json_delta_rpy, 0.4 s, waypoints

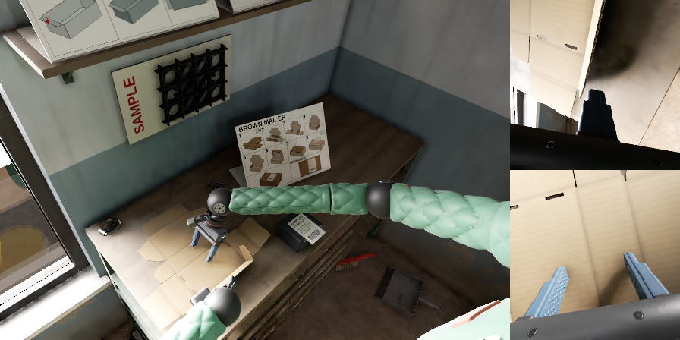R 775 61 18, -7 42 -91, 99 16 0, 72. L 570 177 65, 42 7 -91, -89 -15 -42, 0. Base. Camera 199 342 1026, 55 -46 -69, -59 -81 7

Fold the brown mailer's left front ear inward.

{"right": {"position": {"x": -1.1, "y": 0.1, "z": -11.6}, "rotation": {"roll": -0.3, "pitch": 0.1, "yaw": -0.1}, "grip": 0.66}, "left": {"position": {"x": 28.3, "y": 8.6, "z": -39.9}, "rotation": {"roll": -1.9, "pitch": -5.5, "yaw": 4.5}}, "base": {"forward": 0.1, "left": 0.1, "turn_left": 0.0}}
